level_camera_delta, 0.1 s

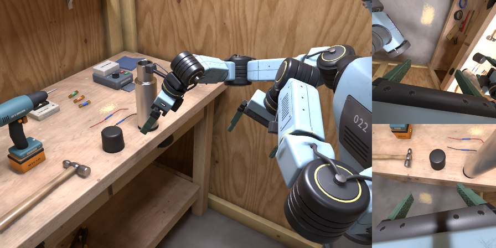R -96 569 879, -50 85 13, 24 -1 97, 109. L 172 512 702, -29 93 23, -84 -36 41, 109. Camera 728, 1 56 83, 100 -1 0

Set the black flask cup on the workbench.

done
